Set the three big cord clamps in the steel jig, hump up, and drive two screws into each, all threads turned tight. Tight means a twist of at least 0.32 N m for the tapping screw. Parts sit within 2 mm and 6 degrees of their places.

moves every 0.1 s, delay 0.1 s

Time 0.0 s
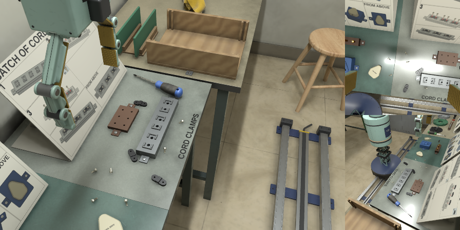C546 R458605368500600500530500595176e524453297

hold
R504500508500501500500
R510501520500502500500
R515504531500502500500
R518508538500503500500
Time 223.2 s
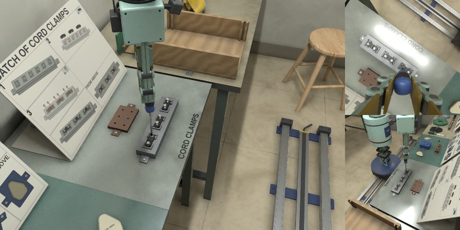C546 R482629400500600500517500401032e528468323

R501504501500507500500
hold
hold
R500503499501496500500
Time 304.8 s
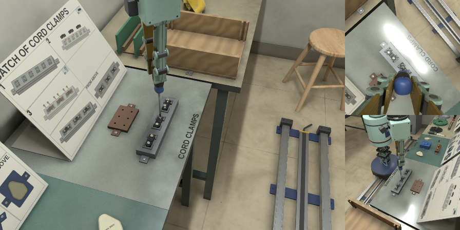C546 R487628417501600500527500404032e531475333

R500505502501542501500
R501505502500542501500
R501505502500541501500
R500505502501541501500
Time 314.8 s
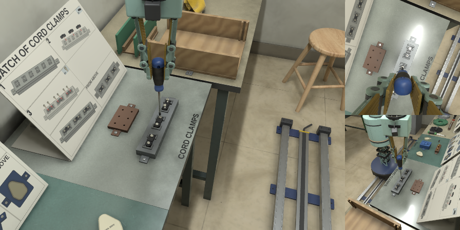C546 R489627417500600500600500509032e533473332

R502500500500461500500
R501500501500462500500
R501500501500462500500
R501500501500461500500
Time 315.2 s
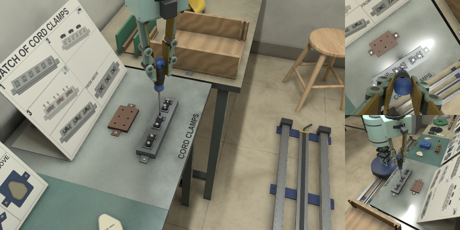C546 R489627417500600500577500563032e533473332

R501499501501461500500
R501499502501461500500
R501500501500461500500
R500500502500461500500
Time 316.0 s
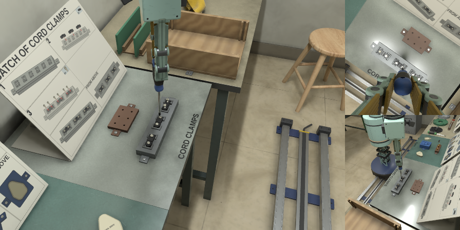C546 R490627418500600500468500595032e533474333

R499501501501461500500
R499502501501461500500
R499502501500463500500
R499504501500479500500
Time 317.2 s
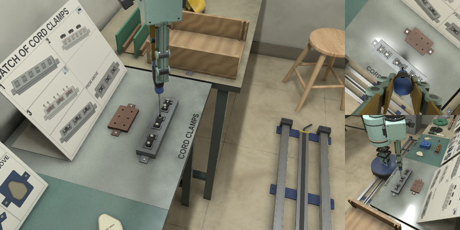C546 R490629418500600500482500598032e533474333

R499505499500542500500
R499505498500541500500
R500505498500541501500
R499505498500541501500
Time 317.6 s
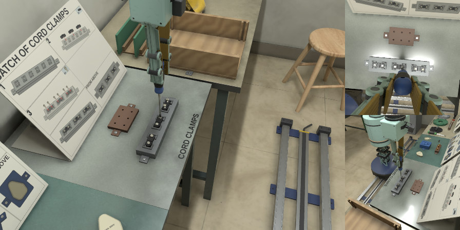C546 R489629417500600501548499588032e533474333

R499505499500541500500
R498505499500541500500
R499505499500542500500
R499505500500542501500
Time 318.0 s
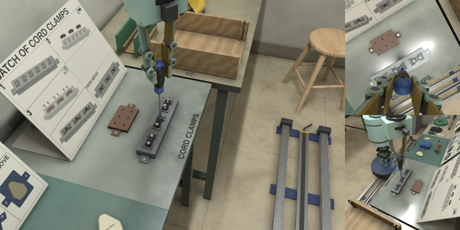C546 R489629417501600501586499551032e532474332

R499505500500541501500
R498505500500541500500
R498505500500542500500
R498505500500541501500
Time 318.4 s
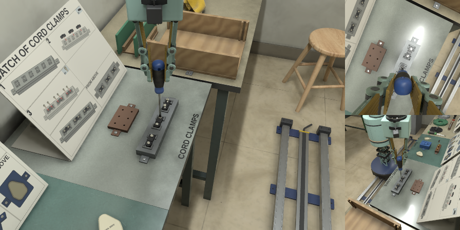C546 R488629417501600500599499484032e532474333

R499505500500541501500
R499505501500541501500
R498505501500541501500
R499505501500542501500
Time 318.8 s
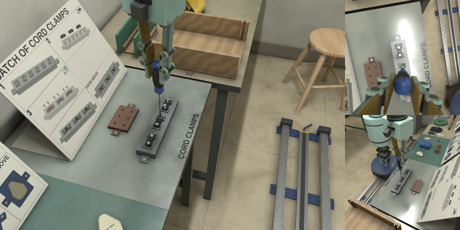C546 R488629417501600500577499437032e532474333

R499505501501542501500
R499505501500541501500
R499505502500541501500
R500505502500542501500
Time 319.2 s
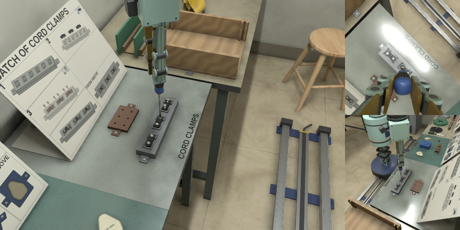C546 R487629417501600500520500402032e531475333

R500505502501542501500
R500505501501541500500
R500505502501541500500
R500505502500541500500
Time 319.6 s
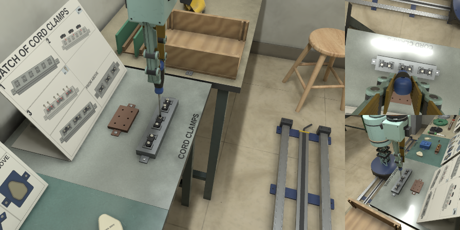C546 R487629418500600500467500406032e531475334

R501505502500539501500
R501505501501525501500
hold
hold
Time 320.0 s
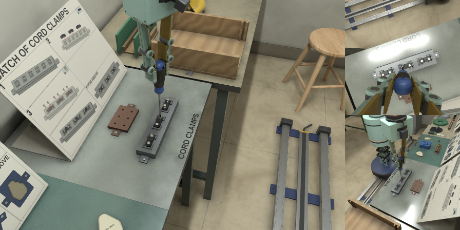C546 R488629419500600500430500428032e532475334

hold
R499499500500496500500
R499494500500488500500
R499493499500476500500
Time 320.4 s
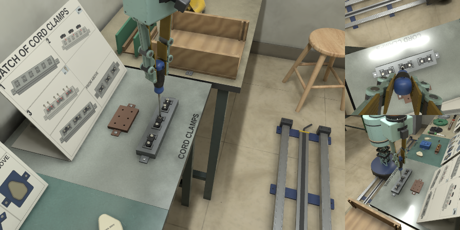C546 R487628419500600500437500422032e532475333

R499496498500465500500
R499500498500460500500
R500500498500460500500
R500499499500460500500
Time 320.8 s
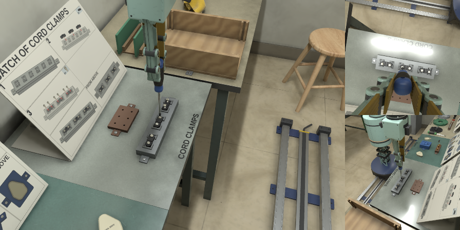C546 R487627418500600500489500401032e532474333

R500499499500460500500
R500500498500460499500
R501500498500460499500
R501500498500460500500
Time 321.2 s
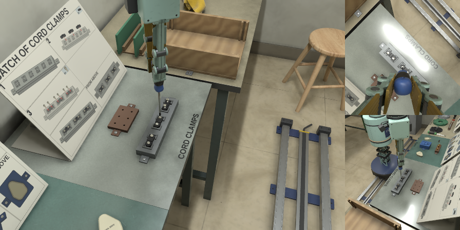C546 R487627417500600500549500413032e532474332

R502499499500460500500
R502500499500461500500
R502500499500461500500
R502500499500461500500
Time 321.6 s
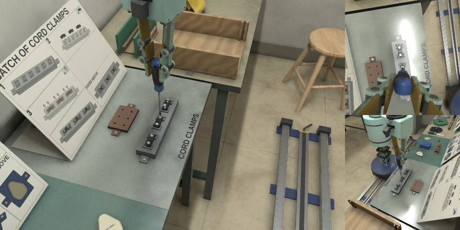C546 R488627417500600501590500457032e532473332

R501499499500461500500
R501500500500461499500
R502500501500461499500
R502500501500461500500
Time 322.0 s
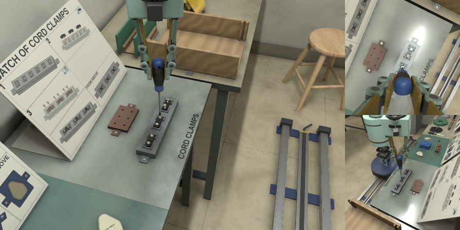C546 R489627417500600501599500516032e533473332

R502500501500461500500
R501500501500461500500
R501500501500461500500
R501500501500461500500
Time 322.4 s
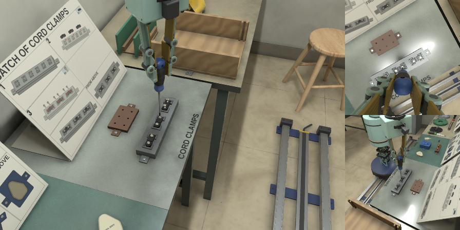C546 R489627417500600500577500564032e533473332

R501500501500461500500
R501500501500461499500
R501499502500462499500
R500499502500461500500
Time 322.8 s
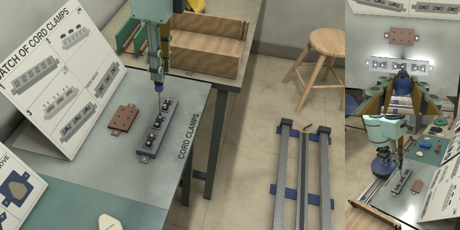C546 R490627418500600500520500598032e533473332

R500500502500461500500
R500501502500461500500
R499501501500461500500
R499501501500461500500
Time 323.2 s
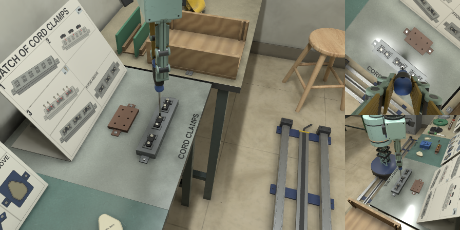C546 R490627418500600500461500592032e533474333

R499501501501460500500
R499502502500460500500
R499503501500471500500
R499506501500490500500
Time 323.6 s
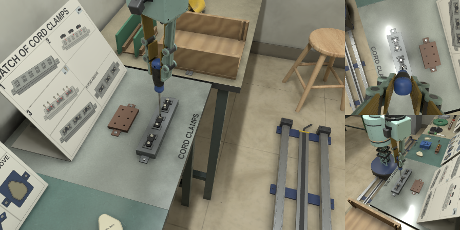C546 R489628419500600500420500561032e533474333

R500506499500510501500
R501504499500528501500
R501505499500538501500
R501505499500542500500
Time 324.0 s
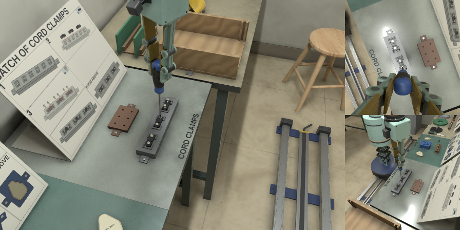C546 R489629419500600500442500581032e533475334

R501505498500542500500
R501505498501542500500
R500505498500542500500
R500505498500542500500
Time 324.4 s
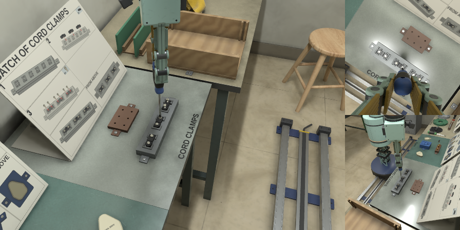C546 R490629418500600501492499600032e533474333

R500505498500542501500
R500505498500542501500
R499505499500541500500
R498505499500541500500
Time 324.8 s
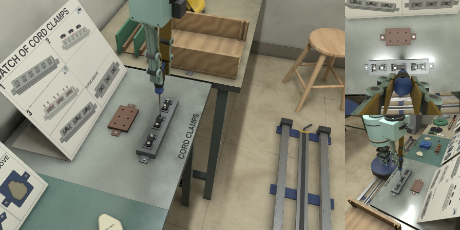C546 R489629417500600500558500582032e533474333

R499505498500541500500
R499505499500542501500
R499505499500542501500
R498505500500542501500
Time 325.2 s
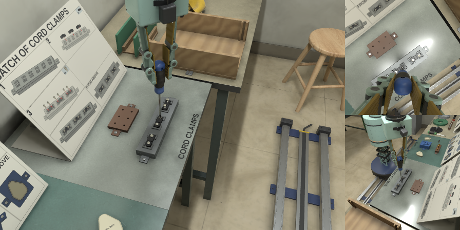C546 R489629417500600501594500534032e532474332

R498505500500542500500
R498505500500542500500
R498505500500541501500
R499505500500541501500
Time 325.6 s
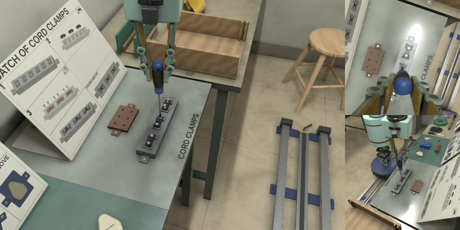C546 R488629417501600501596499473032e531474333

R499505501500542501500
R499505501500542501500
R499505501500542501500
R499505501500540501500
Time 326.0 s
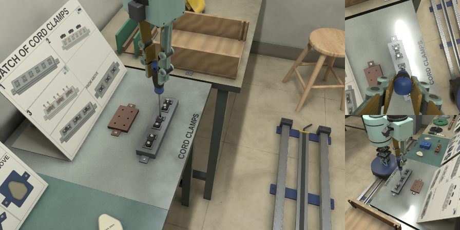C546 R488629417501600500563499422032e531475333

R499504500500527501500
hold
hold
hold
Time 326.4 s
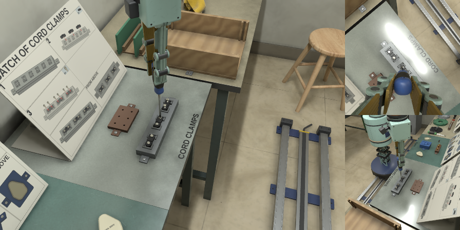C546 R487629417501600500544500410032e531475333

R500504500500505501500
R500505500500509501500
hold
R500505500500503500500
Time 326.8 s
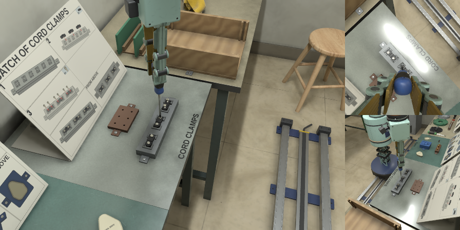C546 R487629417500600500538500407032e531475333

hold
hold
R500505500500505501500
R500505500500508500500
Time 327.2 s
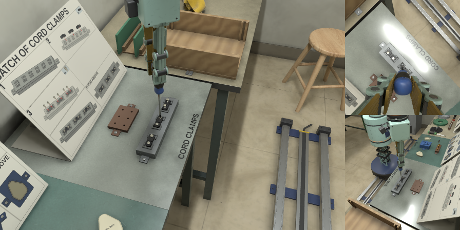C546 R487629417500600500536500407032e531475333

R500505500500507500500
hold
hold
R500505500500505500500
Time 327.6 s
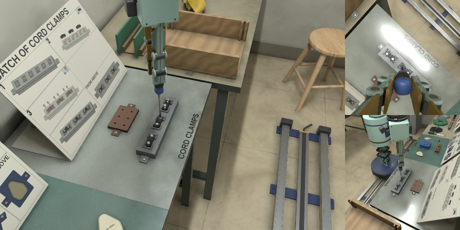C546 R487629417500600500531500405032e531475333

R500505500500508500500
R500505500500507500500
hold
hold
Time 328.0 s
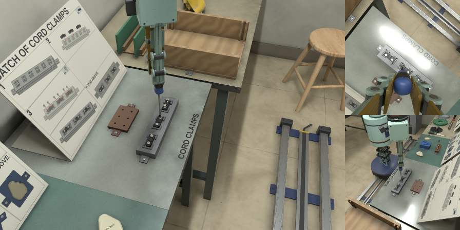C546 R487629417501600500524500403032e531475333

R501505500500505501500
R501505500500508501500
R500505500500506500500
hold
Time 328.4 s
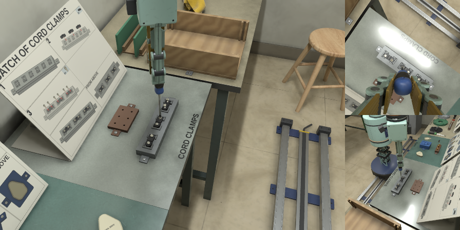C546 R487629418500600500518500402032e531475333

hold
hold
R501505500500504501500
R500505500500505500500
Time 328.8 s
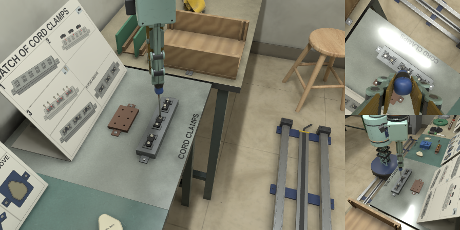C546 R487629418500600500517500402032e531475333

hold
R500505500500504500500
hold
hold
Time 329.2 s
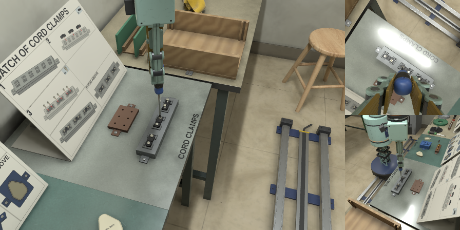C546 R487629418500600500516500401032e531475333

R500503500500496500500
R500501499501490500500
R500497499501493500500
R500493500500495500500
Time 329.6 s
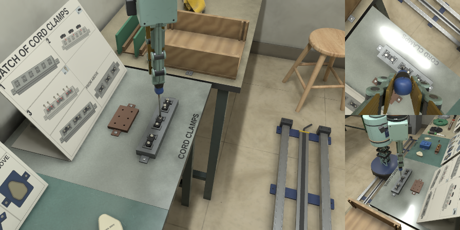C546 R487629417500600501526501403032e532474333

R500491500499483500500
R501493499499467500500
R501494498500460500500
R501496499500460500500
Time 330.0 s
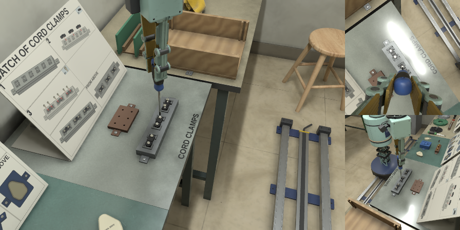C546 R487626417500600500563500422032e532473332

R501497499500461500500
R502499501500461500500
R503499503500461500500
R503500504500462500500
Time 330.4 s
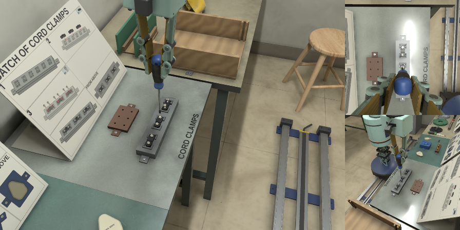C546 R488625417500600500596500472032e533472331

R503501505500462499500
R504500507501462499500
R504500508501462500500
R504499508500461500500
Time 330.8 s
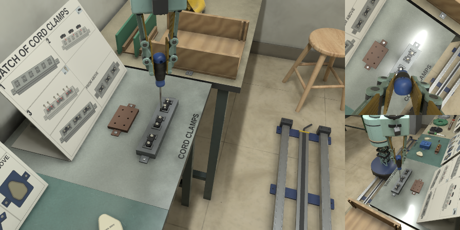C546 R490625420500600500595500530032e534473333

R504500509500461500500
R504500510500462500500
R504500510501462500500
R503500510501462500500
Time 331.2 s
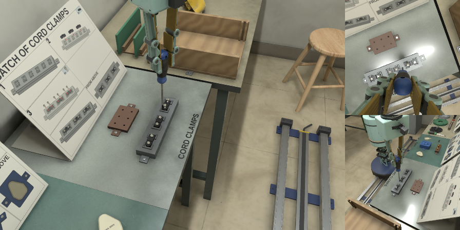C546 R491625424500600500567500574032e534475335

R503500509501462500500
R503500508500461499500
R502500508500460499500
R501500507500460500500
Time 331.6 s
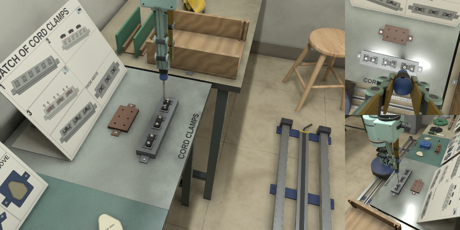C546 R493625428500600500506500600032e535477338

R501501505500461500500
R500501504501461500500
R499501503501460500500
R499501502500460500500
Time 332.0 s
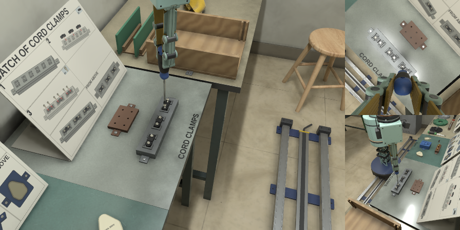C546 R493626430500600501448500585032e535478339

R499502501500461500500
R499505501500475500500
R500507500500494500500
R501506500500514500500
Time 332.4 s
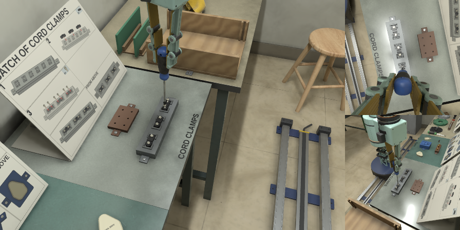C546 R492627430500600500420500561032e535479340

R501505499500530501500
R501505498500534501500
R501505499500522500500
hold
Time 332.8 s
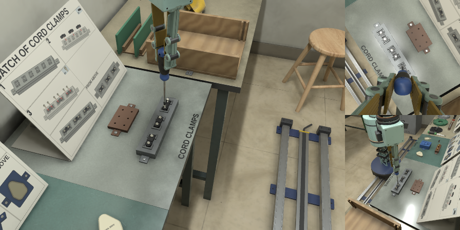C546 R493627430500600500449500586032e535479340

R500505500
hold
R500505499500505500500
R500505499500519500500
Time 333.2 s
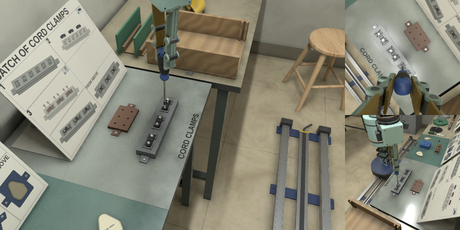C546 R493627430500600500451500587032e535479340

R501505498500533500500
R501504499500530500500
R500504499500515500500
R500504500
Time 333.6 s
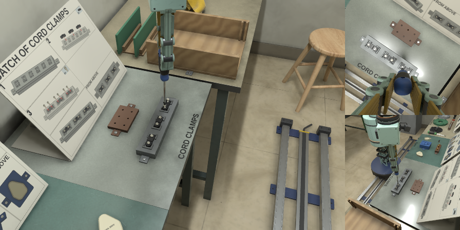C546 R493627429500600500487500599032e535479339

hold
hold
R500504499500518500500
R500504498500535500500
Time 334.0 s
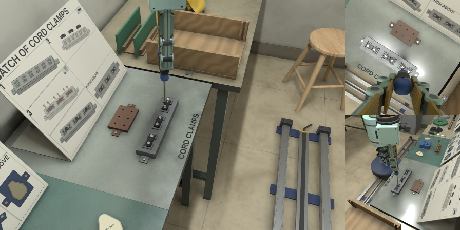C546 R493627429500600500497500600032e535479339

R500505498500541500500
R500505498500541500500
R499505498500541500500
R499505498500541500500
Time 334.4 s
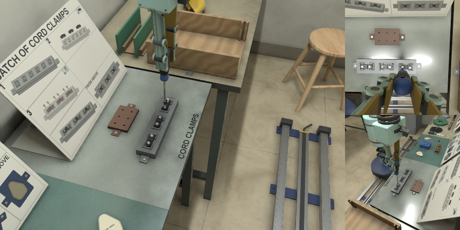C546 R493627429500600501554499584032e535478339

R499505499500541501500
R499505499500541501500
R498505499500541500500
R498505499500541500500
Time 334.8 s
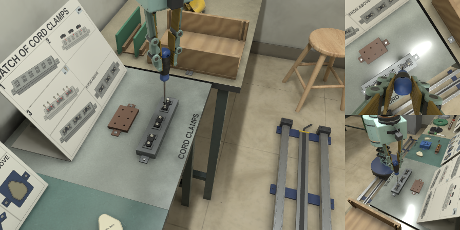C546 R492627428500600501593499538032e534478338

R498505499500541501500
R499505499500540501500
R498505500500540501500
R498505501500541500500
